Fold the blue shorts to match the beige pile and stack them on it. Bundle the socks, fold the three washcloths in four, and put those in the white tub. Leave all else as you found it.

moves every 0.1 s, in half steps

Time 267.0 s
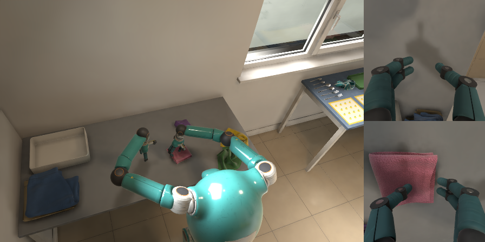C549 R513878501488599492419485444050t500466646i512533646m488533646e593813487 L464855477499600500534500406044t500531646i512470646m488470647e443794405

R481502487493500508500
R481502487494500511500
R480502485494500511500
R480502485493500508500
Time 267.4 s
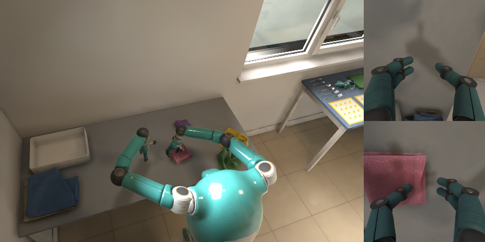C549 R509878498482598488420478445050t500466646i512533647m488533646e593815486 L464855477499600500534500406044t500531646i512470646m488470647e443794405

R478502484496500505500
R477504486499500504500
R477504486499500504500
R479504487497500503500
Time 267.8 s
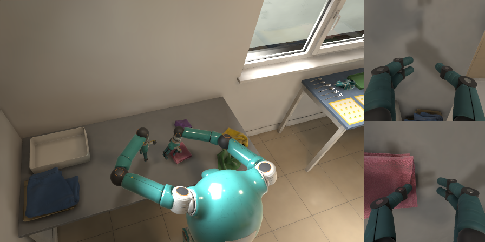C549 R504879494478596485421473445050t500466646i512533646m488533646e589816484 L464855477499600500534500406044t500531646i512470646m488470647e443794405

R481500487497500503500
R481496487498500506500
R488486492
R493480496499500502500
